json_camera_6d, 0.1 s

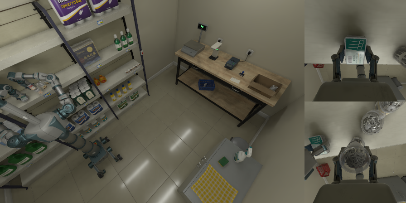R -1320 -156 1370, -7 37 93, 83 -50 26, 49. L -1443 -38 1401, -4 45 89, 75 -58 32, 54. Base. Camera 2365, -8 -56 -82
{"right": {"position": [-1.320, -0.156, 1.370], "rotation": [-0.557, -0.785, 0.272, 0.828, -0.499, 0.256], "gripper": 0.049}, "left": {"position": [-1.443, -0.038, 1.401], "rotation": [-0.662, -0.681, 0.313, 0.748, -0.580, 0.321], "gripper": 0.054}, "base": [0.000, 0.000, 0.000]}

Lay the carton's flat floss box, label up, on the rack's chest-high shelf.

{"right": {"position": [-1.320, -0.156, 1.369], "rotation": [-0.557, -0.785, 0.272, 0.828, -0.499, 0.256], "gripper": 0.046}, "left": {"position": [-1.442, -0.035, 1.405], "rotation": [-0.662, -0.681, 0.312, 0.748, -0.580, 0.322], "gripper": 0.051}, "base": [0.000, 0.000, 0.000]}
